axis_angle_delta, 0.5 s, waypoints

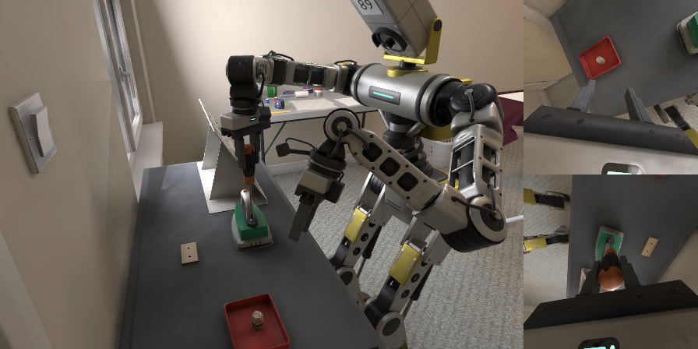R 515 8 250, 0 0 -100, 95 32 0, 33. L 508 240 193, 41 2 -91, -69 -65 -32, 54. Base. Camera 783 717 574, -35 -83 -43, -91 41 -4

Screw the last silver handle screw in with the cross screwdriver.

right position: -0.3 -0.2 0.0; rotation: 0.00 0.00 1.00 59.9; gripper: 0.0
left position: 0.0 0.0 0.0
base: 0.0 0.0 0.0
